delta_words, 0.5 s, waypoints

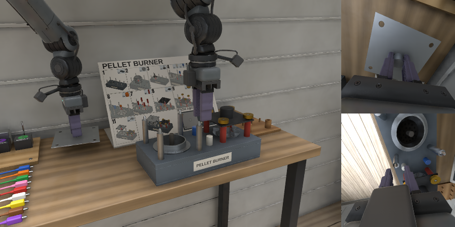R 75 213 645, 0 100 0, -33 0 94, 30. L -315 310 792, 0 100 0, -47 -1 88, 23. Base. Camera 373, -1 31 95, 100 3 0

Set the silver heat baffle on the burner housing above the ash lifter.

R right 105 up 17 away 72 cw 1 L right 74 up 104 near 61 ccw 2 close 10 B500500500
